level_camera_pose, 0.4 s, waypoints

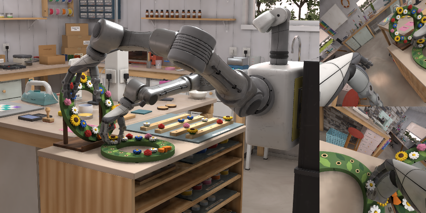R -188 521 1979, 0 100 0, -92 0 -39, 26, tips 15 27 134, 26 71 136, 7 69 134, -11 47 60. L -241 270 1594, 0 100 0, 84 0 -54, 104, tips 9 10 133, 25 -112 135, 6 -113 135, -11 -113 131. Base. Camera 1421, 0 19 98, 100 -1 0
R453630745500600500408500461026t500500500i500500500m500500500r500500500 L440568649500600500584500446104t500500500i500500500m500500500r500500500 B500500500

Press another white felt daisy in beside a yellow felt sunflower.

R453624745500600500408499461032t500499500i500504499m500504499r500499500 L440567649500600500584500446104 B500501500
